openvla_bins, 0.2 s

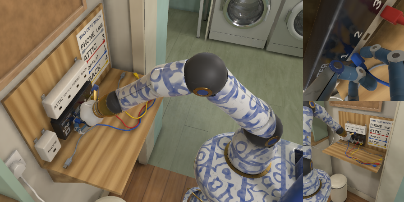R -278 68 978, -70 26 67, 63 66 40, 31, tips 0 28 100, 19 10 142, -19 11 141. Base. Camera 827, 0 -68 -73

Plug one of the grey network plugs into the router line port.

128 128 128 128 128 128 61 128 128 129 125 127 130 131 127 131 128 128 128
